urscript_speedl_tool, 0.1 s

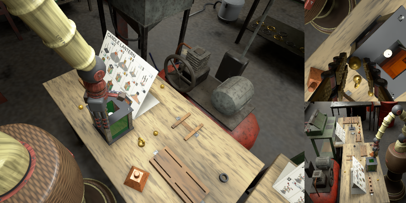R -154 661 404, 0 100 -2, 2 2 100, 32. Camera 863, 5 79 61, 100 -6 0

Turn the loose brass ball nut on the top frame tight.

speedl(in_tool([-0.008, -0.001, -0.003, 0.00, -0.01, -1.72]), a=5)
rq_move(215)
